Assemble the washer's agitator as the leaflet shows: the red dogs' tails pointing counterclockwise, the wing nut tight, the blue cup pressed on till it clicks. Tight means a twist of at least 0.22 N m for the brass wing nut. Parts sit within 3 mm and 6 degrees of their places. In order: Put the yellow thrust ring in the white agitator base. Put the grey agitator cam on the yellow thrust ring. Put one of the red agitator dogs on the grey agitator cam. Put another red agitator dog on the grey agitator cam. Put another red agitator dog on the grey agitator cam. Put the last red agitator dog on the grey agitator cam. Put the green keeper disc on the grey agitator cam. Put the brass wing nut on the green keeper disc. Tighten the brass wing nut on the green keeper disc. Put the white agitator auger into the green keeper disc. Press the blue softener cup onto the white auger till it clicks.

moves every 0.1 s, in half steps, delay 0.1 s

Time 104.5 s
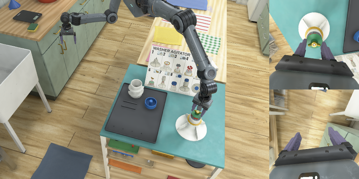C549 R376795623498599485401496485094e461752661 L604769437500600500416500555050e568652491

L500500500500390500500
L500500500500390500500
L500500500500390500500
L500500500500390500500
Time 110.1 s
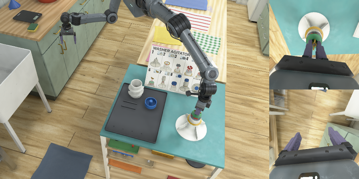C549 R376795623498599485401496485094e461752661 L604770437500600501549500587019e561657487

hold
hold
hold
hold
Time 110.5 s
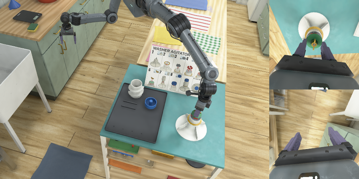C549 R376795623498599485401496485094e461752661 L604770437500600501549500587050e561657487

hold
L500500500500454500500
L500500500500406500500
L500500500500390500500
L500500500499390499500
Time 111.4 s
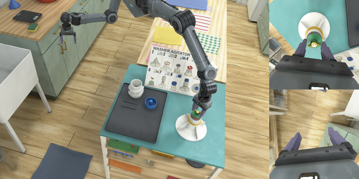C549 R376795623498599485401496485094e461752661 L604770437500600500429500571050e566653490

L501500499500390500500
L500500500500390500500
L500500500500390500500
L500500500500390500500
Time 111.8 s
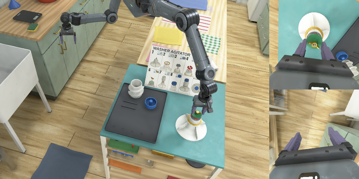C549 R376795623498599485401496485094e461752661 L604770437500600500400500494050e571652493

L500500500500390500500
L500500500500390500500
L500500500500390500500
L500500500501390499500
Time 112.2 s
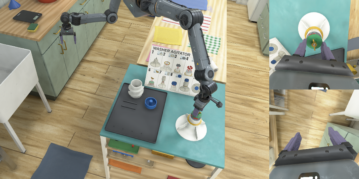C549 R376795623498599485401496485094e461752661 L604770437499600500447499415050e578653497

L500500500501390499500
L500500500500390500500
L500502500500390500500
L500502500500390500500
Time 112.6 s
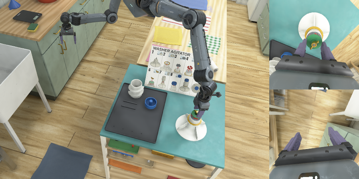C549 R376795623498599485401496485094e461752661 L604770437500600500518500402050e582655499

L500500500500390500500e524526514
L500500500500390500500
L500500500500390500500
L500500500500390500500
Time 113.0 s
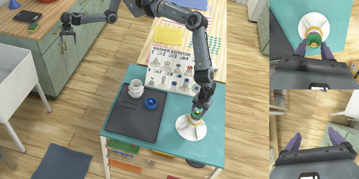C549 R376795623498599485401496485094e461752661 L604770437500600500585500448050e587661502

L501500499500390500500
L500500500500390500500
L500500500500390500500
L500500500500390500500
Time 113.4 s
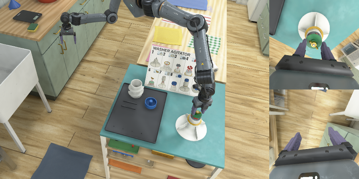C549 R376795623498599485401496485094e461752661 L604770437500600500596500530050e590666504

L500500500500390500500
L500500500500398500460
L500500500500438500460
L500500500500478500460
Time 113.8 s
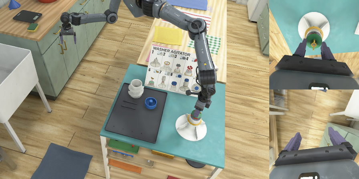C549 R376795623498599485401496485094e461752661 L604770437500600500548500588050e591673505

L500500500500496500460
L500500500500502500470
L500500500500502500500
L500502500500506500500
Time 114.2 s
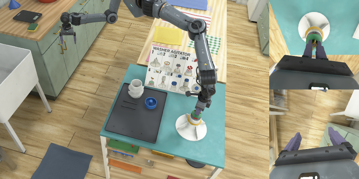C549 R376795623498599485401496485094e461752661 L604770437500600500544500590017e591673505

L499506501500538500500
L498512504500574500500
L497518506500590500500
L497524508500594500500
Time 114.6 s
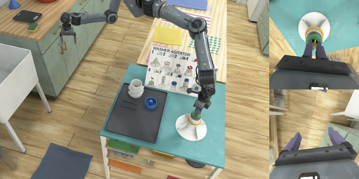C549 R376796622498599485401496485094e461752661 L604770437500600500573500568017e591671505

L495528510500594500500
L494530511501594499500
L494530511501596499500
L494530511500596500500
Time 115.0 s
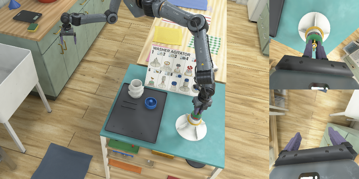C549 R376796622498599485401496485094e461752661 L604771437500600500600500506017e590666504

L494530511500596500500
L494530511500596500500
L494530511500596500500
L494530511500596500500
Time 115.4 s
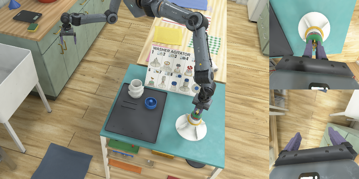C549 R376796622498599485401496485094e461752661 L604771437499600500580500440017e587661502

L494530511500596500500
L494530511500590500500
L494530511500558500500
L494530511500524500500
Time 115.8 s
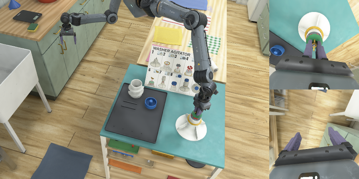C549 R376796622498599485401496485094e461752661 L604771437500600500527500404017e583657500

hold
hold
L494530511500520500500
L494528511501534499500
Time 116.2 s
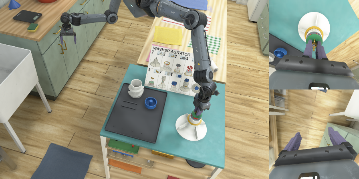C549 R376796622498599485401496485094e461752661 L604771437500600499524500403017e583657500

L494528511501540499500
L497528511500540500500
L497528511500542500500
L497528511500542500500
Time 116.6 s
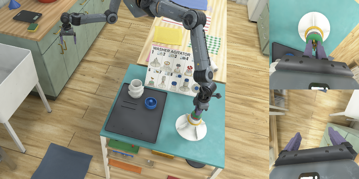C549 R376796622498599485401496485094e461752661 L604771437500600500493500400016e581655499

L495528510500540500500
L495528510500540500500
L495528510500542500500
L497528511500542500500
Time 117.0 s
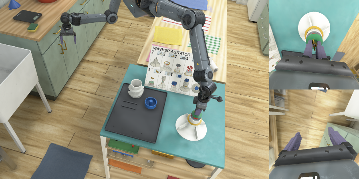C549 R376796622498599485401496485094e461752661 L604771437500600500466500406017e579654498

L497528511500540500500
L495528510500540500500
L497528508500542500500
L497528508500542500500
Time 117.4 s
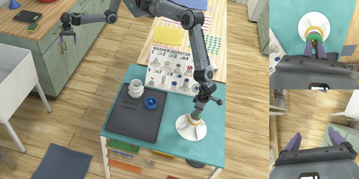C549 R376796622498599485401496485094e461752661 L604771437500600500445500416017e578653497

L495528510500532500500
L495528510500522500500
L495528510500518500500
L495528510500516500500
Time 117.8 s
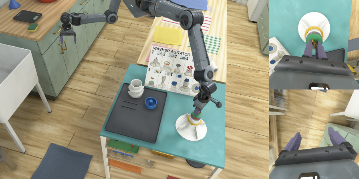C549 R376796622498599485401496485094e461752661 L604771437500600500431500428017e577653496

L495528510500518500500
L495528510500520500500
L498504504500494500500
hold
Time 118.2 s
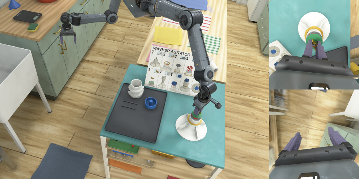C549 R376796622498599485401496485094e461752661 L604771437500600500425500434017e576653496

hold
hold
hold
L500500503500500500519
L500498503
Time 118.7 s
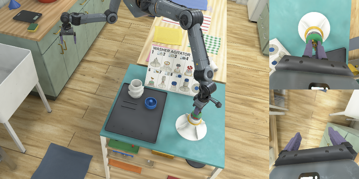C549 R376795623498599485401496485094e461752661 L604771438500600500429500430017e577652496

hold
hold
hold
hold
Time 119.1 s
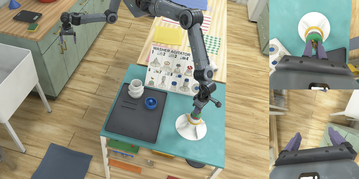C549 R375795623498599485401496485094e461752661 L604771438500600500429500430025e577652496

hold
hold
R500498500 L499498499
R500486500e500486500 L499486499e499488499
R500472500e500470500 L500472500e500472500
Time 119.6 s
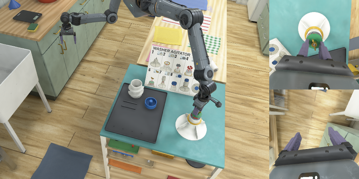C549 R376795623498599485401496485094e460752661 L604770438500600500429500430036e577652496

R499460499e500460500 L500460500e500460500
R500452500e499460501 L500452500e500454503
R500450500e499460501 L500450500e500454503
R500458500e500460500 L500458500e500460500
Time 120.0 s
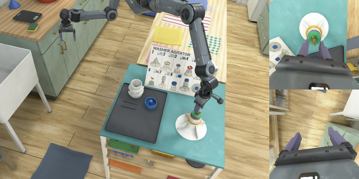C549 R376785623498599485401496485094e460743661 L604760438500600500429500430036e577641497

R500462500e500460500 L500462500e499462499
R500464500e500460500 L500464500e499464499
R500460500e500460500 L500462500e500462500
R500462500e500460500 L499462501e500462500
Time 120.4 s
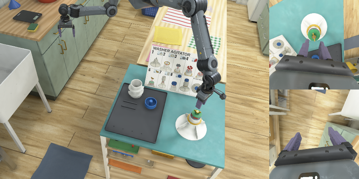C549 R376777623498599485401496485094e460736661 L604752438500600500429500430036e577634497

R500462500e500460500 L500462500e500462500
R500462500e500460500 L500462500e500462500
R500466500e501460499 L500466500e500466497
R500476500e503464497 L500476500e500474497
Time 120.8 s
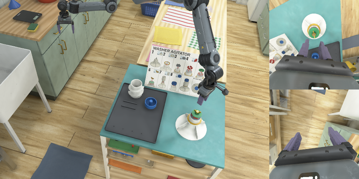C549 R376768623498599485401496485094e460727661 L604744438500600500429500430036e577626497

Re503480497
hold
hold
hold
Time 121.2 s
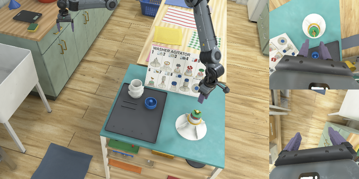C549 R376766623498599485401496485094e461722661 L604741438500600500429500430036e577622496

hold
L484506515500506500540
L462514532499514499540
L439524549496524496540
